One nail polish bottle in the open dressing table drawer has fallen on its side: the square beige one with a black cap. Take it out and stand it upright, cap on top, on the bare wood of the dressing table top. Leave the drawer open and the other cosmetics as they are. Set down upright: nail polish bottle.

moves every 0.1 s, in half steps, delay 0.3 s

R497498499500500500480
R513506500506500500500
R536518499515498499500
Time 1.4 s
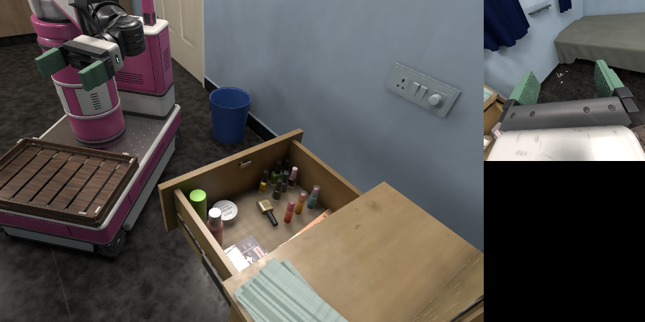C542 R418566384460507408408500540094e422562448

R561530497525496497500
R580540496533494498500
R590546496538494499500
R591548498540492498500
R588548497540492498500
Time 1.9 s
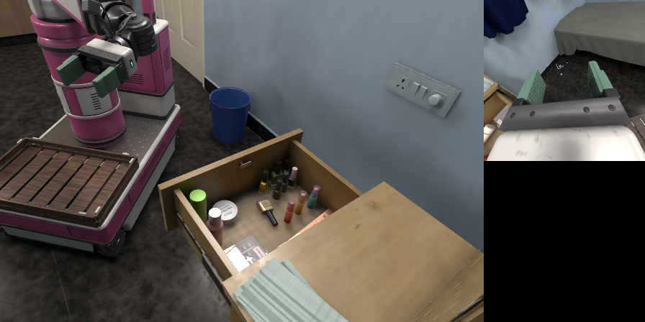C542 R427571383462519409407496538074e428561447

R587546497539492496500
R587546497537490497500
R587546499537488497500
R585546500538488499500
R583544499537488497500
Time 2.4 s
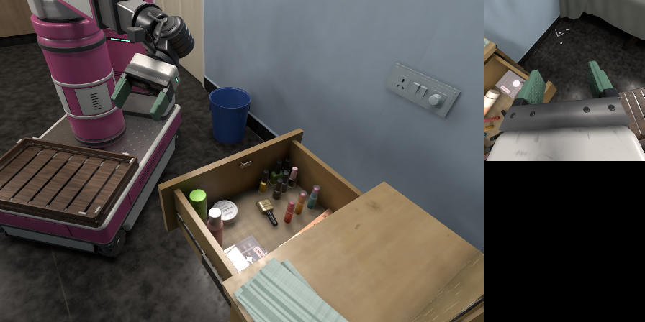C542 R452584383469550419405485528074e448559440

R581546500537488497500
R582546501539488496500
R582546501539486496500
R580546502537486495500
R577548501535486496500
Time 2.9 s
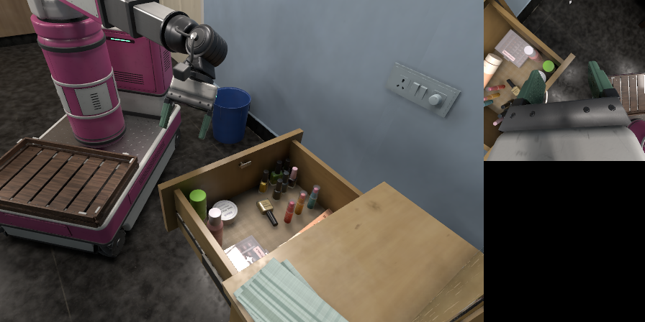C542 R474597383477575438403480511074e465560431

R575550502537486495500
R575550502537484495500
R576550504536484493500
R574552504536484493500
R570556504536484493500
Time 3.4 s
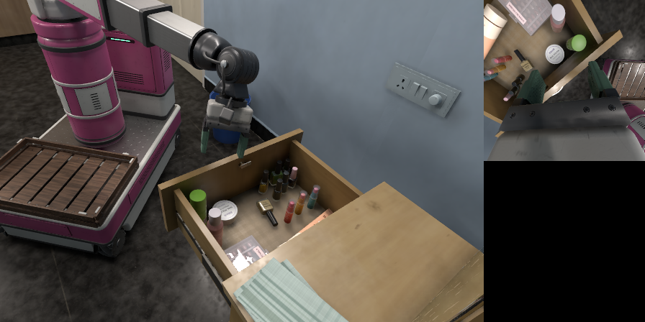C542 R496611383487593465402483492074e482564419

R565560503533484492500
R561562503533482492500
R551560504531484493500
R538556505529486491500
R525546504522488492500
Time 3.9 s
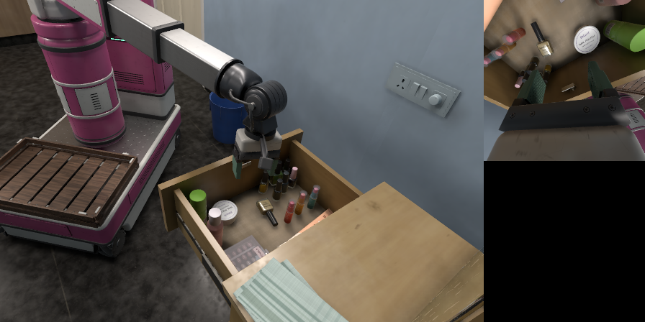C542 R515627385496600494404495473074e497574406

R511536502515492494500
R505522502509496496500
hold
hold
hold
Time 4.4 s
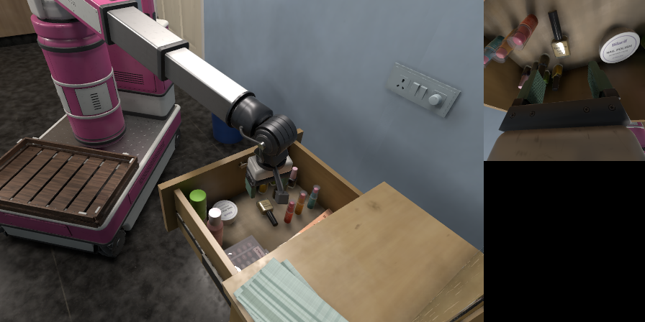C542 R523640386501599515407507463074e504587396

hold
hold
R497494499
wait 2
R497500499
R496516495498500501500
R494534489497500499500
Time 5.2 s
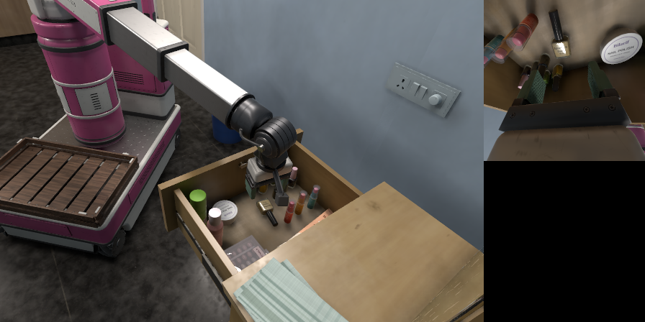C542 R523640386502599516407507463074e504588395

R496552489497500499500
R497560493495500498500
R500558496
R499548498
R502536499
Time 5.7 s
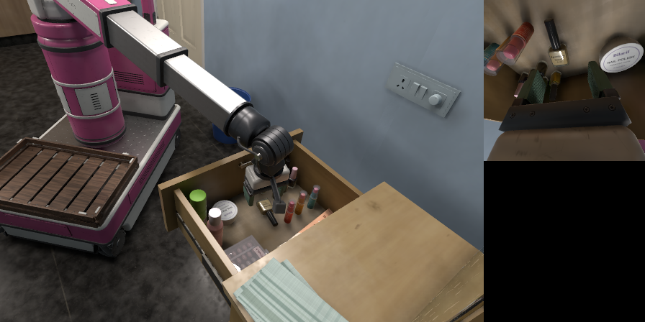C542 R522647384502599514407507463074e504594394

R500524500
R500512500
hold
hold
R498496501500500500460
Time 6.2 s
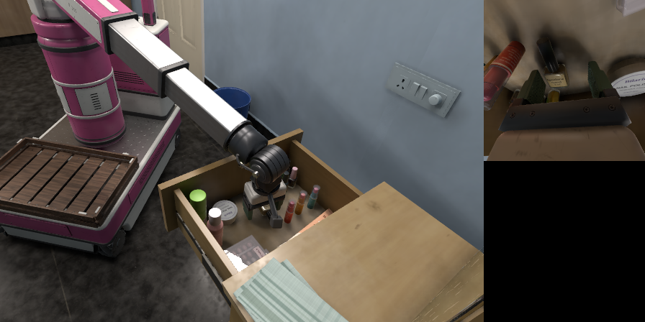C542 R523659383503599512407507463074e504605394

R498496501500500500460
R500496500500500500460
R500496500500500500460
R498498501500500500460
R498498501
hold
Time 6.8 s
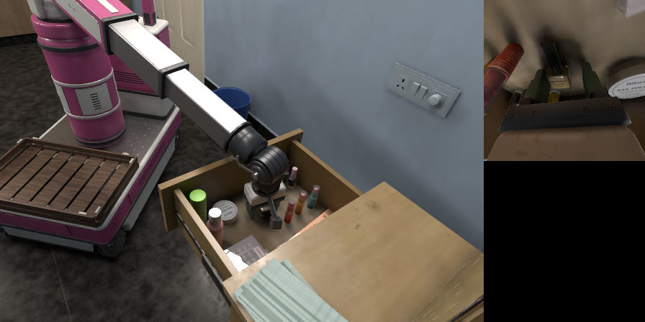C542 R523660383503599512407507463041e504606394

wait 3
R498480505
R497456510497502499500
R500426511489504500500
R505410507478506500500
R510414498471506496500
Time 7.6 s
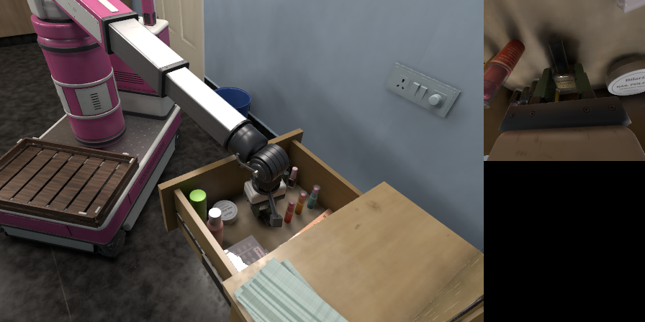C542 R522657384503599512407507463035e504605395

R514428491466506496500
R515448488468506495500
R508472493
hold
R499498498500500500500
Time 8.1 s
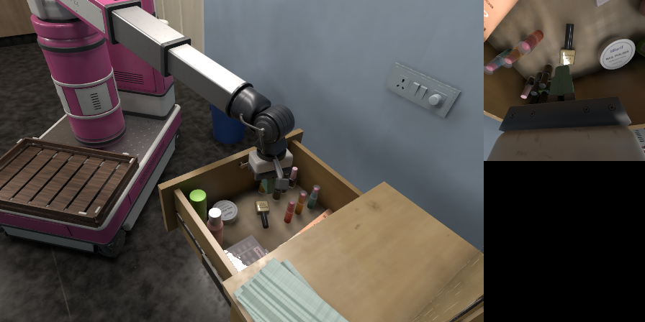C542 R525638384505599489406501467000e504587405

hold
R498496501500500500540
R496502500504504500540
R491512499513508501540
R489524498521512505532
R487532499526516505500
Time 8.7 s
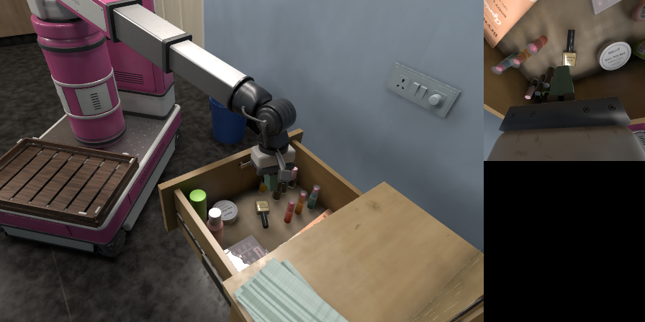C542 R526636384506599484405500468000e504584408

R489540500528518507500
R491544504528518507500
R493548503526516505500
R494550502521514505500
R496550501512508504500
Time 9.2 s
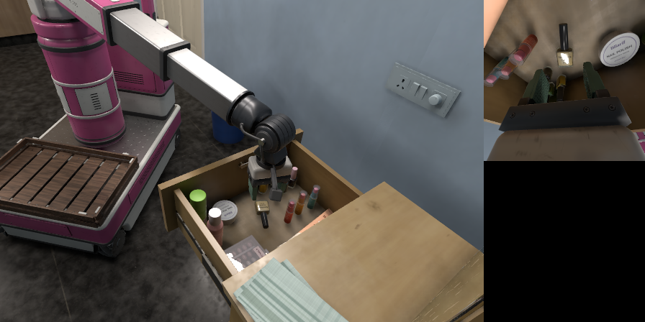C542 R523643383501600502402501479060e505590399

R498546501
R498536501
R498526501
R500516500
hold
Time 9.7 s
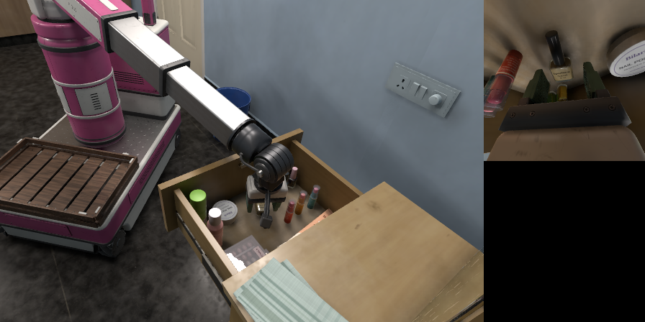C542 R522657384498598517401500489060e506604393

R499498498
R497496499502500499460
R498496501502500499460
R500496500500500500460
R500498500500500500465
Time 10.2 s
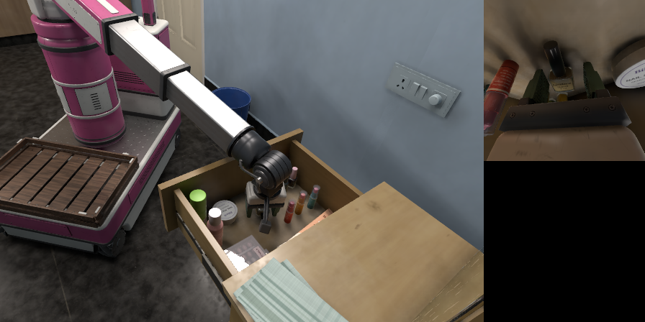C542 R522661384498599517401500489060e506607393

hold
hold
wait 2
R497476497497500499500
R493454494496500500500
R496426489489500498500
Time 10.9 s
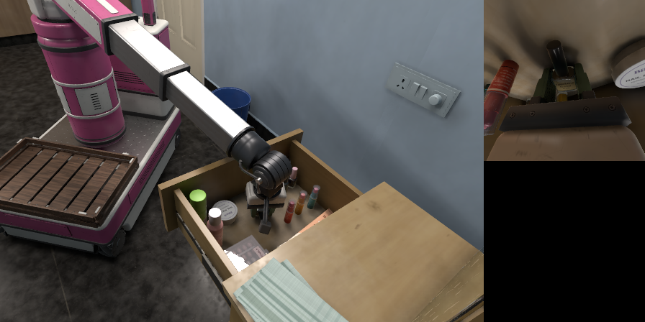C542 R522661384498598518401500489035e506607392

R501410480480502497500
R508412476469502497500
R511428477464500496500
R515440477462498495500
R518442474461498493500
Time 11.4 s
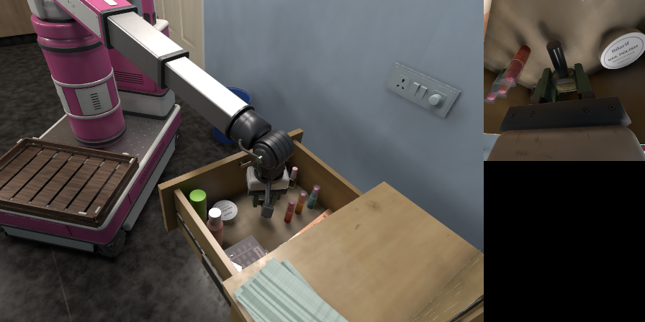C542 R522646381500600506401500490035e504595394

R522444473461498493500
R524448472463496492500
R527450471462496491500
R529448470462494491500
R532450471464494490500
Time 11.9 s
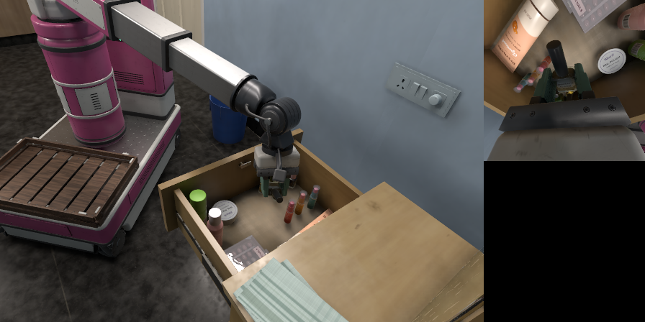C542 R527630374505596472401501488035e506581403

R536454470463492488500
R539456468463490488500
R539458468464490490500
R541460467465490487500
R543462467465488487500
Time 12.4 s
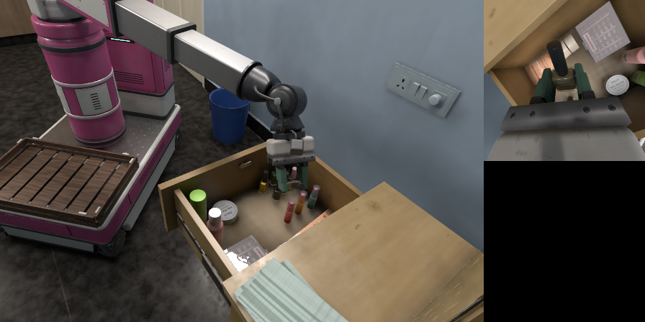C542 R536618366516580443402505481035e509576410

R547464465466486489500
R549466465466484489500
R551472464466484489500
R552476463468482489500
R556482462468480489500
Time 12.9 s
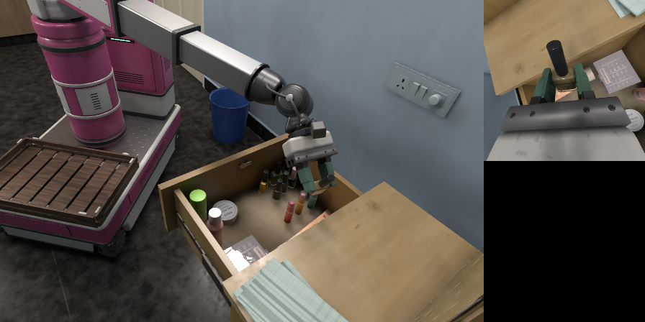C542 R548609357530557423406507468035e513578411

R554488463468480489500
R548498467471482492500
R539504473476484494500
R528506479483488496500
R518508487488490496500
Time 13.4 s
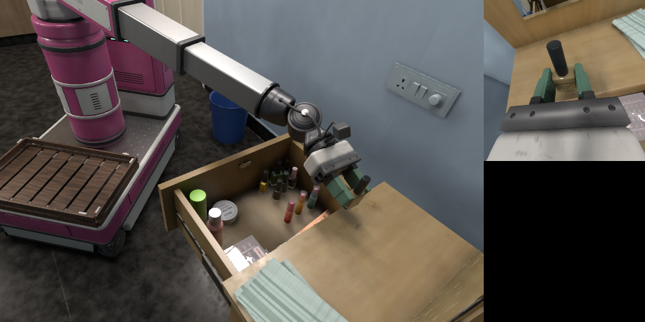C542 R563605348548529417413504451035e519586404

R508506493
R501500497
hold
hold
R498510501
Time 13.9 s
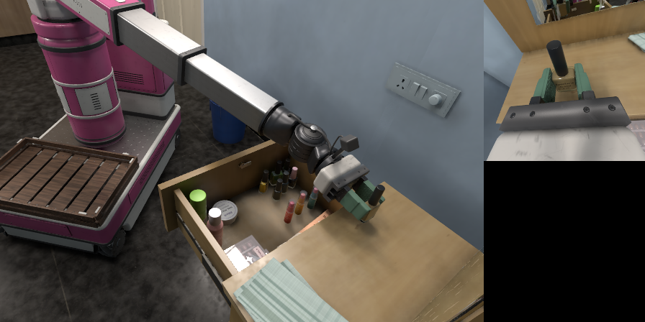C542 R569607344556518419418500443035e522594399

R498522501
R499526498
R499522498
R497518499
R498512501
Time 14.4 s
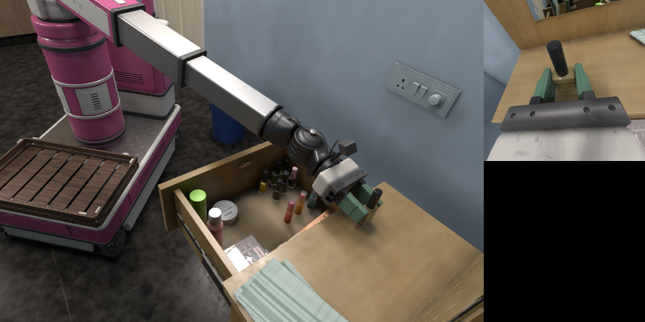C542 R569611344556518419418500443035e522596399

hold
hold
R498506501501500502529
hold
hold
hold
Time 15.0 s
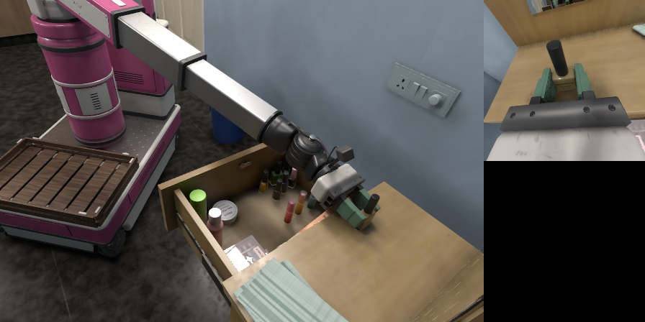C542 R569613344556517419418500443035e523600399

hold
hold
R496494501500500500530
R489490515
R475484535
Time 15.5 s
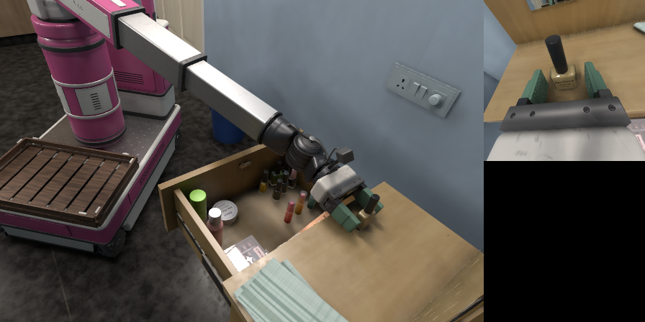C542 R569615344556518419418500443064e523601399

R460470558
R448456573
R446438573
R454426564
R466428547
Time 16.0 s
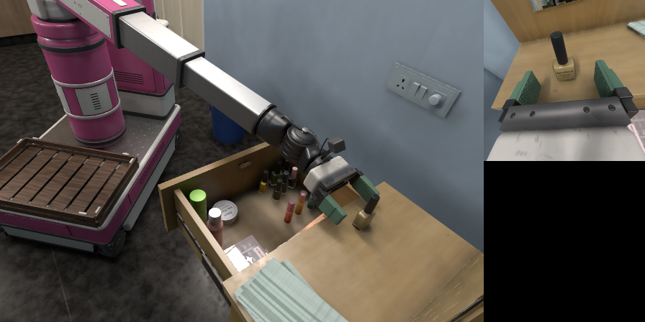C542 R564612351556518419418500443094e518598406

R479444529
R490468512
hold
hold
hold
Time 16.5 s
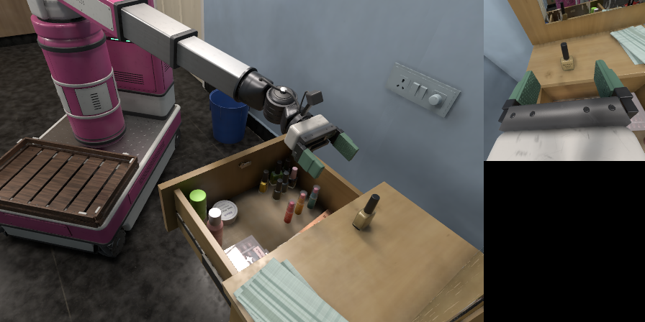C542 R554596366556518419418500443094e507583420

hold
hold
hold
hold
hold
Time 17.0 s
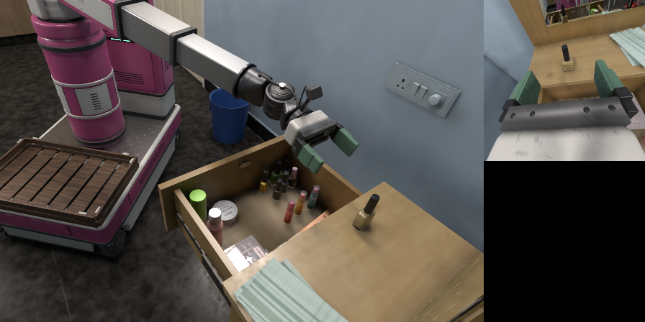C542 R553595366556518419418500443094e506582420

hold
hold
hold
hold
hold
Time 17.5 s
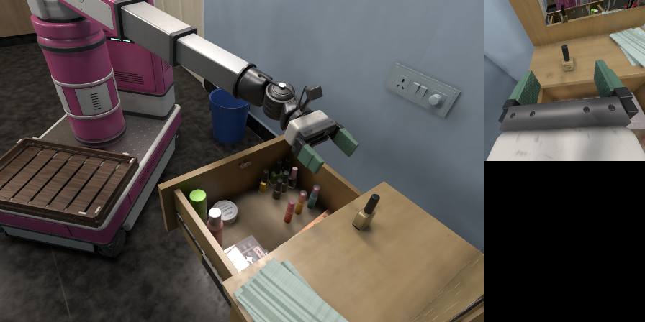C542 R553595366556518419418500443094e506582420

done
